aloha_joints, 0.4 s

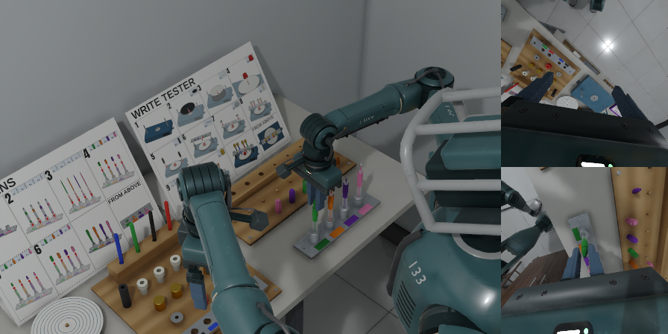R joints 81 76 -81 124 -92 91 -7, 360 -316 984, 0 0 -100, 82 -57 0, 15. L joints 126 27 -102 87 -58 97 -122, 453 110 1203, 0 0 -100, 0 100 0, 110. Torso joints 425. Base. Camera 144 819 2134, 23 -71 -67, -96 -27 -4
[2.206, 0.475, -1.789, 1.520, -1.016, 1.688, -2.126, 1.00, 1.407, 1.325, -1.415, 2.165, -1.608, 1.591, -0.126, 0.14, 0.425, 0.000, 0.000, 0.000]

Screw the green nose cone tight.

[2.206, 0.475, -1.789, 1.520, -1.017, 1.688, -2.125, 1.00, 1.430, 1.328, -1.442, 2.166, -1.606, 1.581, -1.017, 0.14, 0.425, 0.000, 0.000, 0.000]
